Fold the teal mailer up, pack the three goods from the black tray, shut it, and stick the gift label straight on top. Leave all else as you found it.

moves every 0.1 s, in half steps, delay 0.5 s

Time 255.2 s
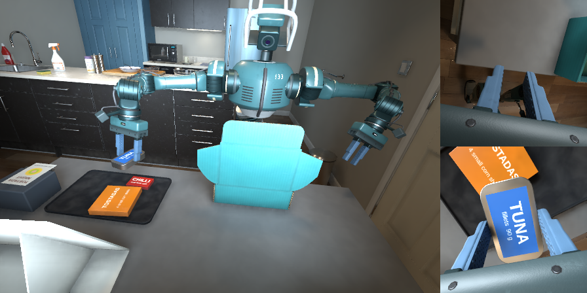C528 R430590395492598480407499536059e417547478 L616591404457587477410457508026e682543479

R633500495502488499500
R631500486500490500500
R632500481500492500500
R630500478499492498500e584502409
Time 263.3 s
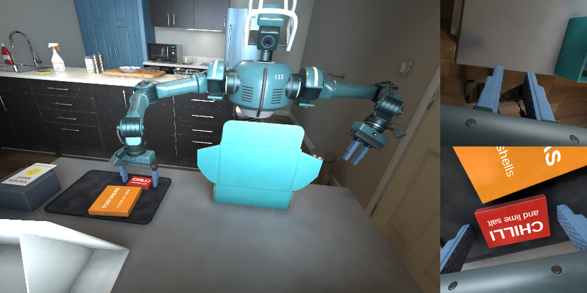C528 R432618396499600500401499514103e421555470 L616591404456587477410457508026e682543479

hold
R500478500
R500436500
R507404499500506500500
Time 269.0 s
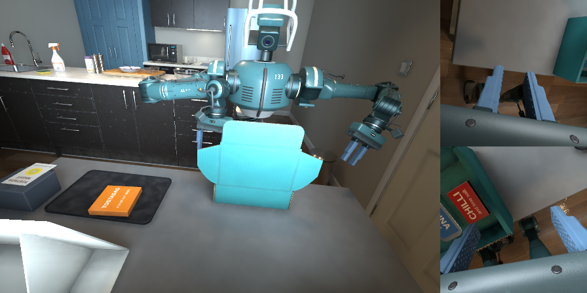C528 R495588408497600492406500535089e433547449 L614591403456587477410457508026e681543478

B500492500
B501487500
B501483500
B500479501
B500475501
B500472501
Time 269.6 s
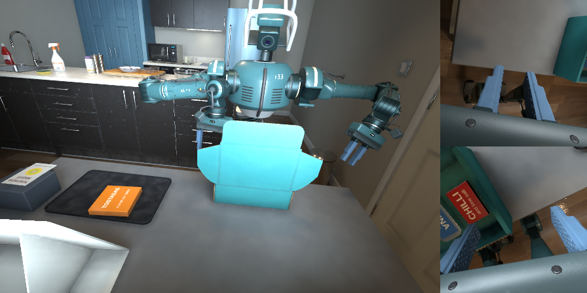C528 R495588408497600492406500535089e433547449 L614591404456587477410457508026e681543478

B500469500
B500467500
B501465501
B501464501
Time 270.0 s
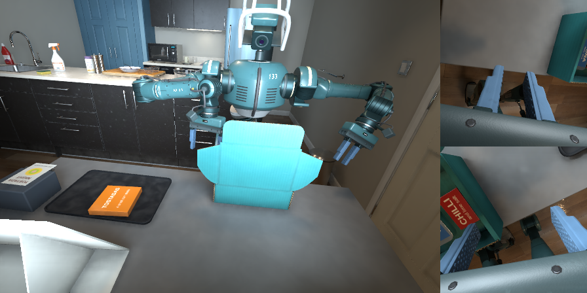C528 R488588409497600492406500535089e426547450 L607591404456587477410457508026e674543478

B501463501
B500462500
B500462501
B500462501
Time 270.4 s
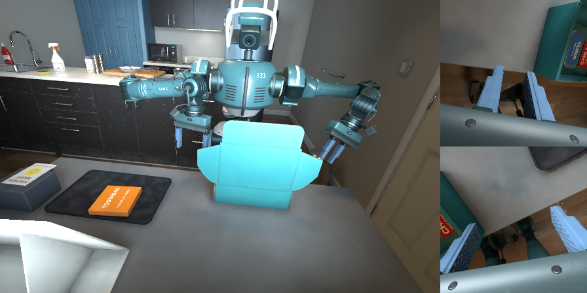C528 R475588410497600492406500535089e413547451 L594591406457587477410457508026e661543480

B501464501
B501465500
B501467500
B500470500
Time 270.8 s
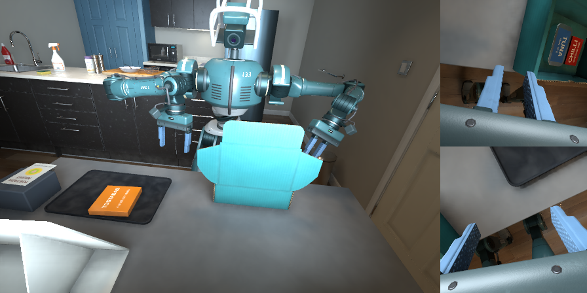C528 R459588411497600492406500535089e397547451 L578591407457587477410457507026e645543481

B500474501
B500477501
B500480501
B500484500
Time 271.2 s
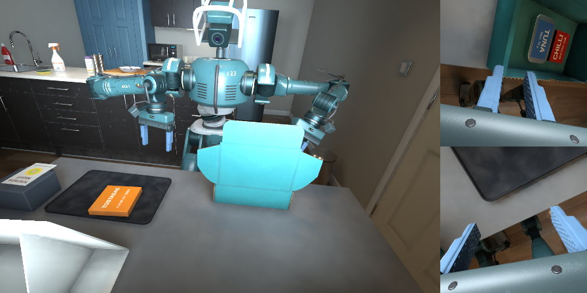C528 R446588412497600492406500534089e381547452 L564591408457587477410457507026e629543483

B500488500
B500493500
hold
hold
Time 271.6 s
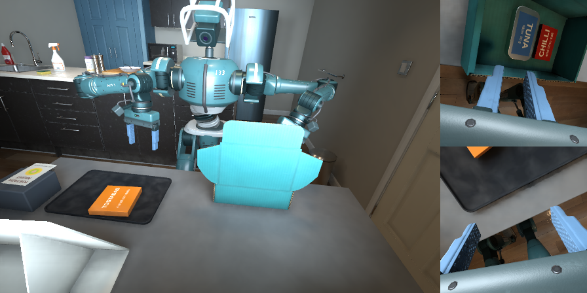C528 R432588413497600492406500534089e369547453 L551591409457587477410457507026e617543484

hold
R474502457493486488460 L444498506500500500510
R447506412485472474460 L389496513
R433508395483466468460 L364496515499502498500
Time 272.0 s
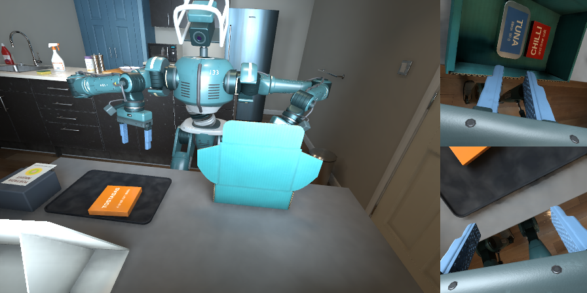C528 R427588413497600492406500534089e364547454 L545591410457587477410457507026e612543485

R434506396480466468460 L369496514499502498500
R437506397480466468466 L371496514499502498500
R439518403481468469500 L371496510e424528379
R455554429486476478500 L369498498e407520380
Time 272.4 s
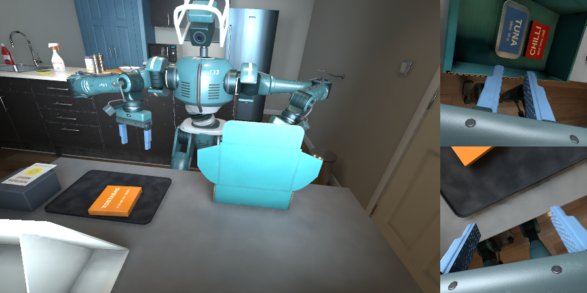C528 R425588410500599490405503530089e363548455 L542591410457587477410457507031e612544482

R472582458490486487500 L371498481499500498500e390516385
R488560481494494495500 L380500459e387512403
R495522494 L385500440
L392500430500502500500
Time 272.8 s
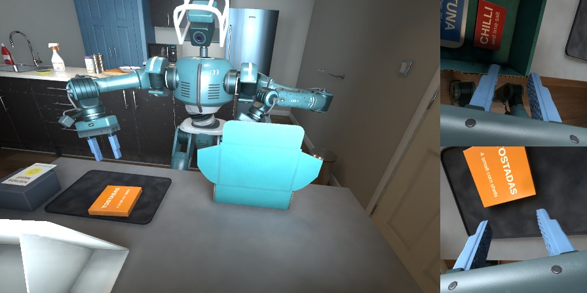C528 R411589387527594480404529504052e358552461 L513590413458587476410458508036e603553459

R500500500 L394502423
L394502420
L393502418497500500500
L396502419e387486479
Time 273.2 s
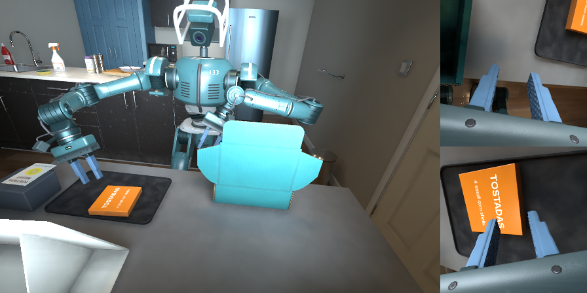C528 R404601376540589477408539490036e360559461 L485590408458588476409459508036e580556434

L400512421e387488489
L425550439497500502500e413512499
L454582460
L481564479
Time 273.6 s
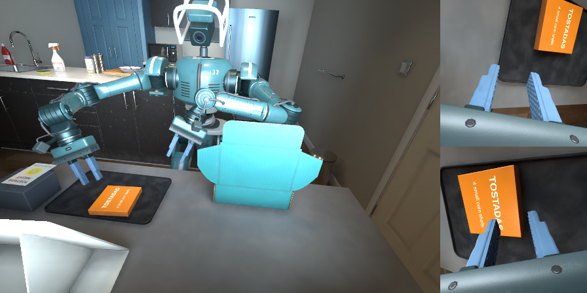C528 R404601376540589476408539490036e360559461 L461591392459588477409460509036e556557422

hold
hold
hold
L502502499
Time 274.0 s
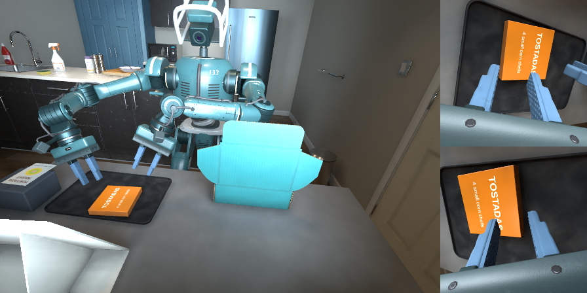C528 R404601376540589476408539490036e360559461 L441595377459588476409461509036e532556419

hold
L502502499
R499500498
hold
